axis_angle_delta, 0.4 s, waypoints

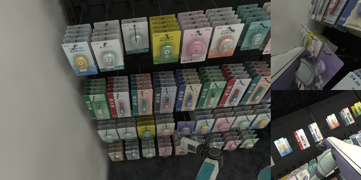R 407 -202 1310, 69 69 -20, 71 -61 36, 93, tips 15 -10 122, 21 103 119, 4 105 123, -13 105 119, -28 101 98. L 652 86 557, 89 -9 -45, -10 -99 0, 41, tips 15 -19 122, 23 -76 123, 6 -74 123, -8 -29 64, -17 -31 56. Camera 48 287 1595, 67 4 -74, -5 -99 -10

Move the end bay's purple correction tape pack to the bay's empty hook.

right position: -0.1 0.0 0.0; rotation: 0.02 -0.91 0.42 0.1
left position: -0.1 0.1 0.0; gripper: 2.6; thumb: 0.1 -1.7 -0.4; index: -0.1 0.7 0.0; middle: 0.0 0.9 -0.2; ring: 0.0 -0.1 -0.1; little: 0.1 0.0 0.1
